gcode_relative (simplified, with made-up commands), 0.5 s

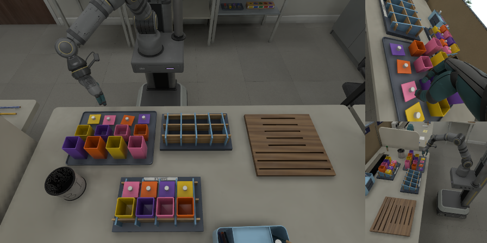R 523 -136 106, 0 0 -100, 81 58 0, 10, tips 13 23 104, 14 54 104, 5 36 62. Base. Camera 1009 188 694, -55 -1 -83, 0 100 -1

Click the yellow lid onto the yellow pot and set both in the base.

G91 G1 X16.2 Y-51.0 Z-18.8 A-0.5 B-0.2 C-26.0 S12.6
M100 (thumb) -1.7 -14.3 4.8
M100 (index) -3.1 15.7 4.7
M100 (middle) 0.0 -0.3 1.7
